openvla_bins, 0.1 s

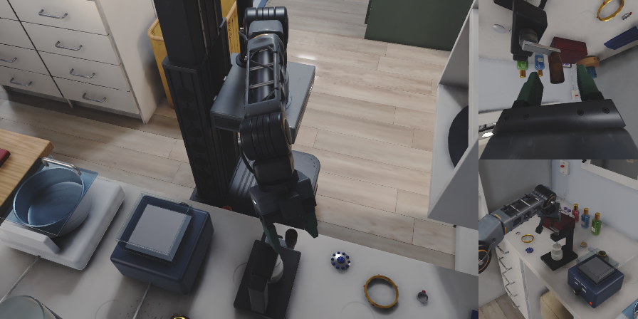R 94 133 717, 27 91 33, 92 -34 17, 60. Camera 1749, -7 -59 -80

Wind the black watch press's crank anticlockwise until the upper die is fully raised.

128 130 129 128 128 128 118
